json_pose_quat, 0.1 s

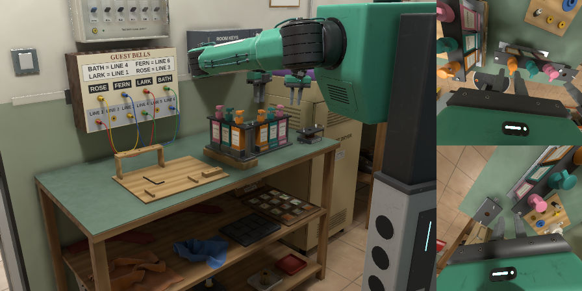R 678 -120 205, 9 4 -100, 30 95 6, 22. L 642 79 243, 0 -1 -100, 35 -94 1, 22. Base. Camera -809 821 594, 88 -33 -32, -36 -93 -2
{"right": {"position": [0.678, -0.120, 0.205], "rotation": [0.040, 0.153, 0.987, 0.025], "gripper": 0.022}, "left": {"position": [0.642, 0.079, 0.243], "rotation": [0.005, 0.984, 0.180, -0.003], "gripper": 0.022}, "base": [0.000, 0.000, 0.000]}

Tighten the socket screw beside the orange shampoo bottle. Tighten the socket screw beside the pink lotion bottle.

{"right": {"position": [0.693, -0.104, 0.206], "rotation": [0.015, -0.016, 1.000, 0.010]}, "left": {"position": [0.636, 0.093, 0.242], "rotation": [0.005, 0.931, 0.364, -0.002]}}
